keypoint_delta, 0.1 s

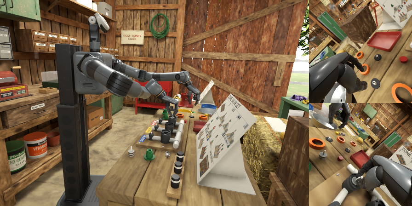R 129 343 1067, 14 99 -3, 99 -14 0, 0, tips 16 39 123, 24 55 125, 6 44 66, -13 41 60. L 307 320 1303, 0 100 1, -83 -1 56, 17, tips 16 -23 124, 26 -69 125, 6 -44 75, -13 -40 67. Base. Camera 431, 1 25 97, 100 -4 0

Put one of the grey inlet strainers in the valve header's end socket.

R500504500500500500500500500t502505498i500495498m500500500r500500500 L500500500496500503504500497t500500500i500500500m500500500r500500499 B500500500
